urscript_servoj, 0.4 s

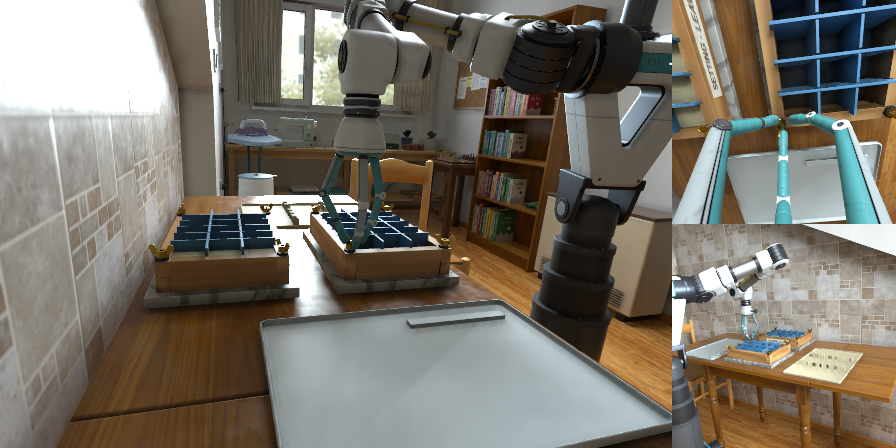R joints 64 130 -82 142 89 -64 -55, 197 -543 92, 0 0 -100, 37 93 0, 18, tips 0 -14 199, 14 8 200, -15 7 200. Torso joints 273. Base. Camera 837 -587 288, -97 2 -26, 1 100 5
servoj([1.1167, 2.2729, -1.4309, 2.4784, 1.5531, -1.1111, -0.9553])
rq_move(229)
set_thumb([0.000, -0.014, 0.199])
set_index([0.014, 0.008, 0.200])
set_middle([-0.015, 0.007, 0.200])
set_torso([0.273])
set_base([0.000, 0.000, 0.0000])

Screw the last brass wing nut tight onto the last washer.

servoj([1.1176, 2.2527, -1.4177, 2.4742, 1.5532, -1.1215, -0.0505])
rq_move(231)
set_thumb([0.000, -0.013, 0.198])
set_index([0.014, 0.007, 0.200])
set_middle([-0.016, 0.004, 0.200])
set_base([0.000, 0.000, 0.0002])
